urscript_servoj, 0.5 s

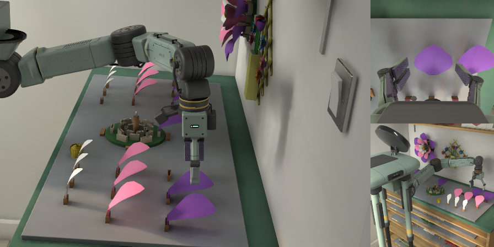R joints -2 107 87 71 -100 -97 -69, 743 -344 99, 9 0 -100, -1 -100 0, 103. Torso joints 574. Base. Camera 668 -1512 695, 4 92 -39, 100 -1 8
servoj([-0.0398, 1.8704, 1.5119, 1.2394, -1.7523, -1.6914, -1.2113])
rq_move(37)
set_torso([0.574])
set_base([0.000, 0.000, 0.0000])

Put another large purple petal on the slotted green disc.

servoj([-0.0443, 1.8289, 1.5236, 1.2624, -1.7280, -1.6664, -1.2241])
rq_move(43)
set_base([0.000, 0.000, 0.0001])
